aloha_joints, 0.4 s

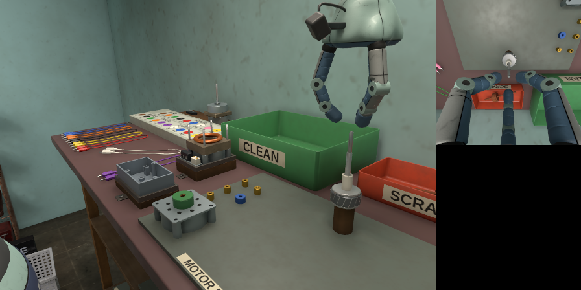R joints 22 26 87 2 60 -82, 493 -198 200, 0 -1 -100, 51 86 -1, 28, tips 0 -22 147, 19 11 147, -20 11 146. Torso joints 288. Base. Camera 93 -427 300, 55 77 -31, 80 -59 -5
[0.379, 0.452, 1.526, 0.042, 1.050, -1.430, 0.20, 0.000, -0.022, 0.147, 0.019, 0.011, 0.147, -0.020, 0.011, 0.146, 0.288, 0.000, 0.000, 0.000]

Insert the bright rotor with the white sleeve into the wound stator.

[0.376, 0.465, 1.528, 0.040, 1.041, -1.427, 0.20, 0.000, -0.022, 0.147, 0.019, 0.011, 0.147, -0.020, 0.012, 0.146, 0.288, 0.000, 0.000, 0.000]
